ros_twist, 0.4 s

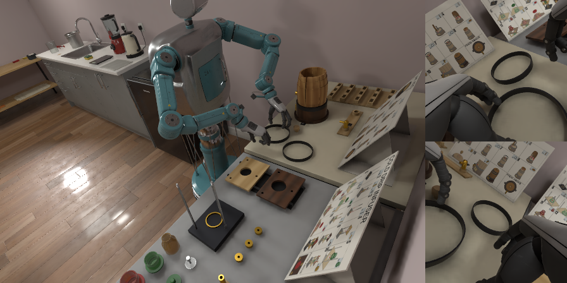R 450 -154 813, 1 21 -98, 100 -3 0, 43, tips 15 10 125, 16 84 126, 5 52 100. L 469 6 814, -4 -20 -98, -98 21 0, 67, tips 15 -9 125, 24 -84 126, 6 -99 126. Base. Camera 899 -987 1575, -54 60 -60, 82 53 -21

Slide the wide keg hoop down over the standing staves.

right_twist: {linear: {x: 0.035, y: 0.042, z: -0.003}, angular: {x: 0.00, y: 0.00, z: 0.22}}
right_gripper: {position: 0.039}
right_thumb: {thumb_x: 0.000, thumb_y: 0.000, thumb_z: 0.000}
right_index: {index_x: 0.000, index_y: 0.000, index_z: 0.000}
right_middle: {middle_x: 0.001, middle_y: 0.001, middle_z: -0.009}
left_twist: {linear: {x: -0.002, y: 0.053, z: -0.003}, angular: {x: 0.00, y: 0.00, z: 0.21}}
left_gripper: {position: 0.059}
left_thumb: {thumb_x: 0.000, thumb_y: -0.011, thumb_z: 0.000}
left_index: {index_x: 0.000, index_y: 0.008, index_z: 0.000}
left_middle: {middle_x: 0.000, middle_y: 0.004, middle_z: 0.000}
cmd_vel: {linear: {x: 0.000, y: 0.000}, angular: {z: 0.000}}
